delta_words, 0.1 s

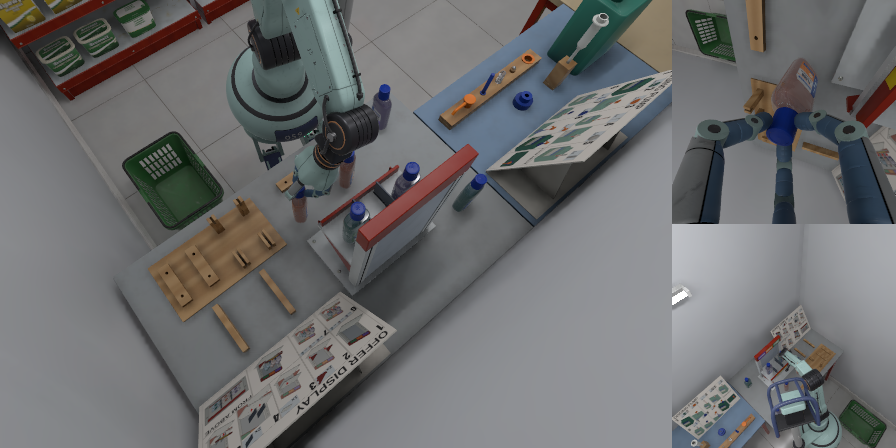R -74 784 377, -42 91 -2, 27 11 -96, 26, tips 0 -22 146, 18 10 146, -17 10 145. Base. Camera 975, 1 94 35, 100 -1 0

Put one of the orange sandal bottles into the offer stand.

R right 13 up 28 away 3 ccw 14 close 16t500511495i486492493m513492493 B500500500
